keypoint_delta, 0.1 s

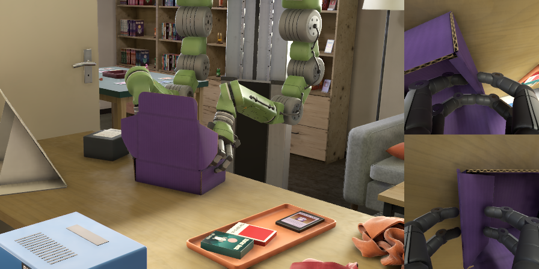R -143 478 1580, 17 98 -11, 87 -20 -46, 37, tips 19 -26 131, 18 27 130, -18 26 131, -18 -26 131. L 27 467 1472, -28 80 -53, 67 -23 -70, 8, tips 19 14 132, 18 -10 125, -18 2 127, -18 13 127. Base. Camera 1283, 1 24 97, 100 -2 0

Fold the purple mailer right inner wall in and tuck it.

R509507507472495486465507490t500505500i500499501m500499500r500505500 L500510500494505509506501497t500484488i500512493m500516489r500482491 B500500500
